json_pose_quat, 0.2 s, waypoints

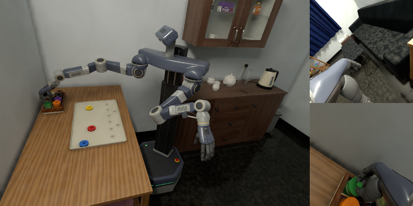R 538 -721 89, -2 -5 -100, 69 -73 2, 9, tips 15 32 124, 24 56 125, 6 55 126, -10 43 56, -22 41 51. L 422 414 145, 0 -1 -100, -77 -64 0, 96, tips 15 12 123, 21 -106 124, 4 -106 125, -13 -107 122, -28 -104 102. Base. Camera 1164 498 817, -77 -39 -50, -50 86 9
{"right": {"position": [0.538, -0.721, 0.089], "rotation": [0.019, 0.929, 0.369, -0.020], "gripper": 0.009, "thumb": [0.015, 0.032, 0.124], "index": [0.024, 0.056, 0.125], "middle": [0.006, 0.055, 0.126], "ring": [-0.010, 0.043, 0.056], "little": [-0.022, 0.041, 0.051]}, "left": {"position": [0.422, 0.414, 0.145], "rotation": [0.003, 0.906, -0.423, 0.000], "gripper": 0.096, "thumb": [0.015, 0.012, 0.123], "index": [0.021, -0.106, 0.124], "middle": [0.004, -0.106, 0.125], "ring": [-0.013, -0.107, 0.122], "little": [-0.028, -0.104, 0.102]}, "base": [0.000, 0.000, 0.000]}

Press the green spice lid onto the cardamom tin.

{"right": {"position": [0.538, -0.720, 0.088], "rotation": [0.019, 0.929, 0.370, -0.020], "gripper": 0.000, "thumb": [0.016, 0.041, 0.122], "index": [0.023, 0.052, 0.124], "middle": [0.006, 0.050, 0.124], "ring": [-0.011, 0.042, 0.057], "little": [-0.021, 0.041, 0.051]}, "left": {"position": [0.421, 0.415, 0.146], "rotation": [0.003, 0.906, -0.423, 0.001]}}
